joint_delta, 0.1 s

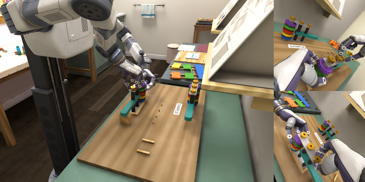R joints 105 12 -130 132 32 -61 113, 372 13 160, 0 0 -100, 86 51 0, 18, tips 15 29 124, 24 63 125, 6 62 125, -10 42 58, -21 41 53. L joints 3 60 -46 108 148 -23 -34, 374 122 103, -23 -91 -35, -97 24 0, 32, tips 15 -14 124, 15 -76 125, 6 -45 63, -10 -43 56, -22 -42 51. Torso joints 798. Base. Camera 687 -747 567, -32 83 -46, 93 36 -1

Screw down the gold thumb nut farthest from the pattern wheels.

R439493558492547371550484t502511497i499494498m500496499r499500500l500500501 L501497499496499499499485t499484498i502516497m500500500r500500500l501500501 T502 B500500500
